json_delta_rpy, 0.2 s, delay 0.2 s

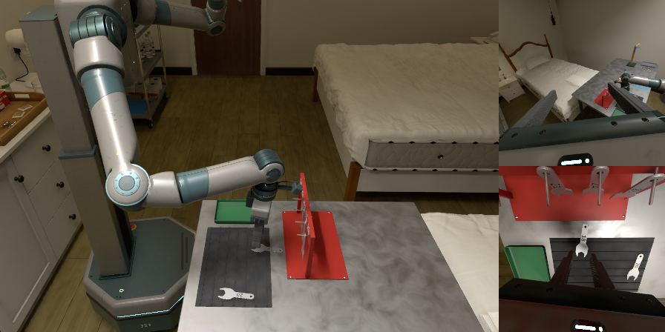R 469 -538 50, -8 3 -100, -32 -95 0, 41. L 555 33 610, 51 -78 -35, -83 -56 4, 128. Camera 332 -1286 833, 12 81 -57, 99 -15 0

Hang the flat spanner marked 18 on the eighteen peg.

{"right": {"position": {"x": -0.1, "y": -0.3, "z": -7.5}}, "left": {"position": {"x": 0.0, "y": -0.1, "z": 0.0}}}
